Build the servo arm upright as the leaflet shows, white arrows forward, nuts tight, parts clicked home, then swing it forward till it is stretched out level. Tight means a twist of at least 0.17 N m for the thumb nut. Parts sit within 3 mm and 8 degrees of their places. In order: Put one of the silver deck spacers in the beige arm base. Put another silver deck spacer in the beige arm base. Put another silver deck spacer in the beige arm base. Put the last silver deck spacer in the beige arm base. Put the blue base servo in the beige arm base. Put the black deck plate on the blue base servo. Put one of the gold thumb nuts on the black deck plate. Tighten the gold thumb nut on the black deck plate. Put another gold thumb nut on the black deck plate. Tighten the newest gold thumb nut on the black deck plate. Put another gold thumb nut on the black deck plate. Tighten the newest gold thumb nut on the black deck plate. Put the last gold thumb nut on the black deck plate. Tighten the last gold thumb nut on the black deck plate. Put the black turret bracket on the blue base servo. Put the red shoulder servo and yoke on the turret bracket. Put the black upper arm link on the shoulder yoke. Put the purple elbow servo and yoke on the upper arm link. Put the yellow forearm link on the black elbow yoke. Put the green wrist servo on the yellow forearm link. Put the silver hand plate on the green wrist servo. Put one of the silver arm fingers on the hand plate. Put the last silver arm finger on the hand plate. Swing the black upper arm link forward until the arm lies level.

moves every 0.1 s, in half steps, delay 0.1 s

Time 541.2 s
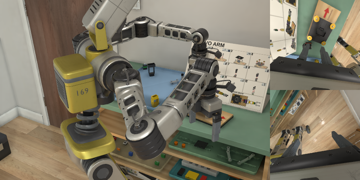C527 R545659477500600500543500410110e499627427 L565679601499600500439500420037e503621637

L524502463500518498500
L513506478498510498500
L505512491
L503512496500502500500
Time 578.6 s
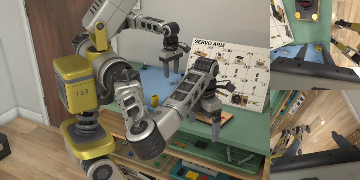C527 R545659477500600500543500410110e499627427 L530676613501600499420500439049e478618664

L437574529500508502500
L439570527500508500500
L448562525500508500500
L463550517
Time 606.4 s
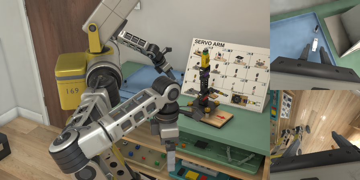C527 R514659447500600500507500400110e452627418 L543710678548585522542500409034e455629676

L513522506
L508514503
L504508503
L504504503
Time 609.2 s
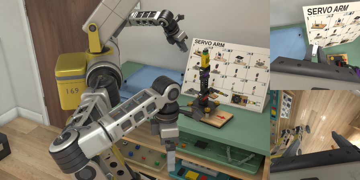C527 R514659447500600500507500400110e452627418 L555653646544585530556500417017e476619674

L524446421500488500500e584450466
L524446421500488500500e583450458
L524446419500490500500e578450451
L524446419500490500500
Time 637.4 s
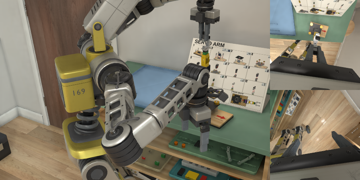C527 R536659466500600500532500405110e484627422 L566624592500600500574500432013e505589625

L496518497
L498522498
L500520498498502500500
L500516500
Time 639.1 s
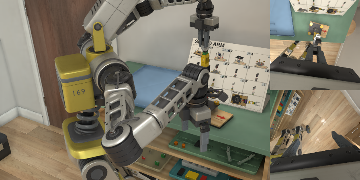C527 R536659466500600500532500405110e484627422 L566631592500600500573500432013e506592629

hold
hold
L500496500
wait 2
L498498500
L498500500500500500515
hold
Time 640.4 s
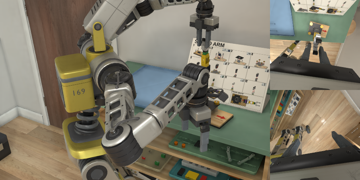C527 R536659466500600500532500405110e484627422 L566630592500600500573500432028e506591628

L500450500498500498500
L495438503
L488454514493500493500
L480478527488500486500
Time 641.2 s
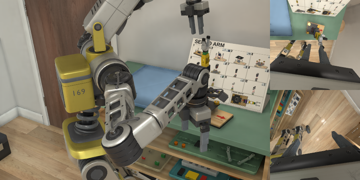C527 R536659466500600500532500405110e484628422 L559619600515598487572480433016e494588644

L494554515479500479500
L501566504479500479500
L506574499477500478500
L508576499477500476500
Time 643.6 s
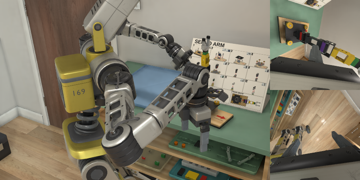C527 R536659466500600500532500405110e484627422 L563668600560557444542418461000e470627672

L526502476507500507500
L528498476511500510500
L530498472512500514500
L531500470514500516500
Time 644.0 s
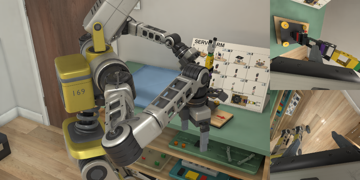C527 R536659466500600500532500405110e484627422 L570669595555566449549425455000e483624666

L530504472516500517500
L530508472516500517500
L530512472516500517500
L528516474516500515500
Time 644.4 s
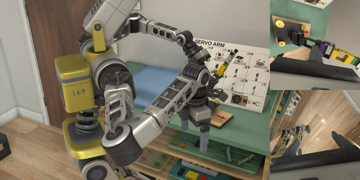C527 R536659466500600500532500405110e484627422 L576671588545579458558439446000e496620656

L526520476516498515500
L526524476516498517500
L526526478516500517500
L523530479516500517500
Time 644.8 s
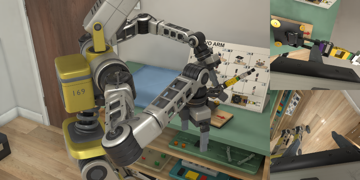C527 R536659466500600500532500405110e484627422 L582676583534589468565454440000e506619644

L519534483518500517500
L517536484517500519500
L514536486515500518500
L512534490514500516500
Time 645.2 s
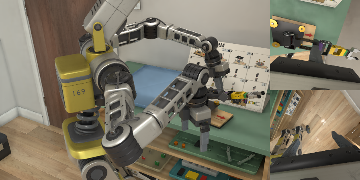C527 R536659466500600500532500405110e484627422 L586684580520596480571472435000e514621629

L509528493512500512500
L505522495509500507500
L503516496505500505500
L502510498504500503500
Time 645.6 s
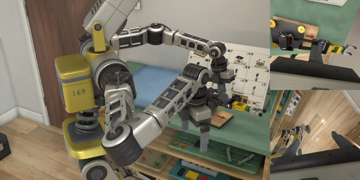C527 R536659466500600500532500405110e484627422 L587689578513598487572481433000e517624620

L500506500
hold
hold
L500490500
L500476500
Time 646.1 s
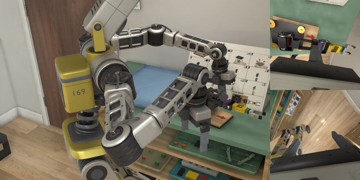C527 R536659466500600500532500405110e484627422 L587689578513598488572482433000e518624620

L497450495502500502500
L493430493505500505500
L488418488509500509500
L482414483512500514540
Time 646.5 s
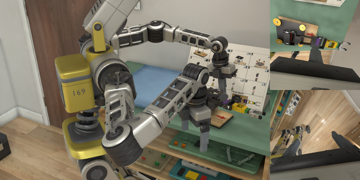C527 R536659466500600500532500405110e484627422 L586677577510599491573486433000e518616617

L484422483510500512540
L486436486509500509540
L489456490507500507540
L493472493503500505500
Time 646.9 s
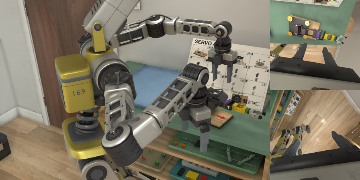C527 R536659466500600500532500405110e484627422 L583662574503600497573496432058e518610609

L498484498502500502500
L498490498502500502500
L500494498
hold
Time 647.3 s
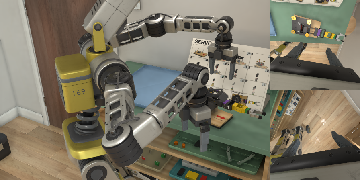C527 R536659466500600500532500405110e484627422 L582657573500600499573500432080e518609605

L500500500
hold
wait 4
L500502502
hold
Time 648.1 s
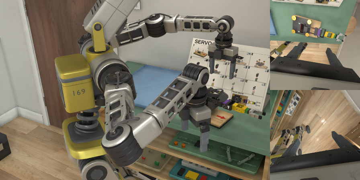C527 R536659466500600500532500405110e484627422 L582657573500600499573500432080e518609605

hold
hold
hold
hold
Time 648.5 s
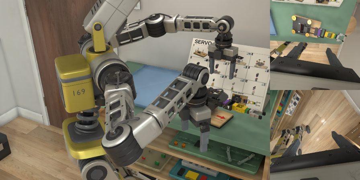C527 R536659466500600500532500405110e484627422 L582657573500600499574500432080e518609605

hold
hold
hold
hold
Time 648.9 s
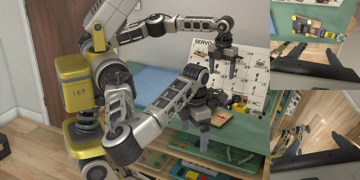C527 R536659466500600500532500405110e484627422 L582657573500600499574500432080e518609605

done
